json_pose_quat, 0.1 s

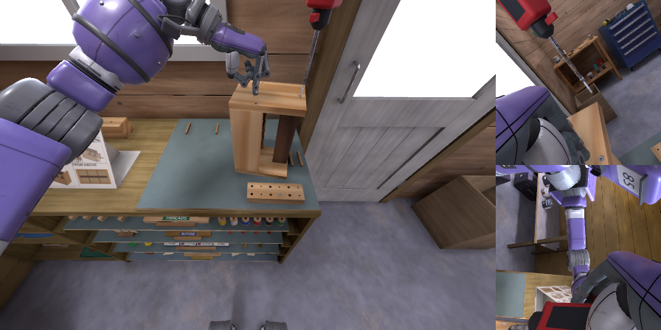R 499 -119 514, 46 47 -75, -69 73 3, 36, tips 10 19 124, 21 68 125, 4 70 124, -12 72 121. L 559 -14 318, 0 -26 -97, 0 97 -26, 0, tips 21 -43 80, 18 -45 123, 6 -43 75, -10 -41 66. Base. Head 1 49. Camera 161 1 500, 66 1 -75, 1 -100 0
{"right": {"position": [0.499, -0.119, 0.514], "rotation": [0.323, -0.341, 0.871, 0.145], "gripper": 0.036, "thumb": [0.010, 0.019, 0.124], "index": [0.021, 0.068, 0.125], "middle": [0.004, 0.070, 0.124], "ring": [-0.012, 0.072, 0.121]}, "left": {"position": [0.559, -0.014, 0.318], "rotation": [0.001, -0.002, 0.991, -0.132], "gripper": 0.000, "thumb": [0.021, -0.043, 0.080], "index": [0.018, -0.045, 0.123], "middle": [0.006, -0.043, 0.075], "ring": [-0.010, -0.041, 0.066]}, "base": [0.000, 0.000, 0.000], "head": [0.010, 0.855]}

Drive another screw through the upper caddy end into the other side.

{"right": {"position": [0.513, -0.132, 0.566], "rotation": [0.329, -0.316, 0.879, 0.135], "gripper": 0.021, "thumb": [0.014, 0.057, 0.112], "index": [0.021, 0.049, 0.118], "middle": [0.005, 0.057, 0.118], "ring": [-0.012, 0.067, 0.120]}, "left": {"thumb": [0.022, -0.044, 0.080], "index": [0.018, -0.046, 0.124]}}
